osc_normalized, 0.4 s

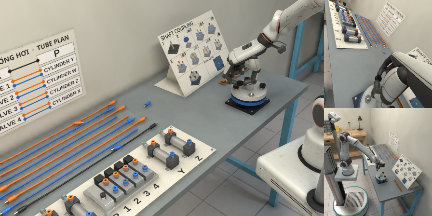R 502 -6 130, 2 2 -100, 57 82 3, 10, tips 25 44 154, 25 86 157, 9 64 89, -14 61 80, -31 59 72. Base. Camera -447 868 880, 73 -39 -56, -50 -87 -4

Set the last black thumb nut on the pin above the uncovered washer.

[-0.076, -0.282, -0.197, -0.006, -0.004, 0.011, 1.00, 0.000, 0.000, 0.000, 0.000, 0.000, 0.000, 0.000, 0.000, 0.000, 0.000, 0.000, 0.000, 0.000, 0.000, 0.000, 0.000, 0.000, 0.000]
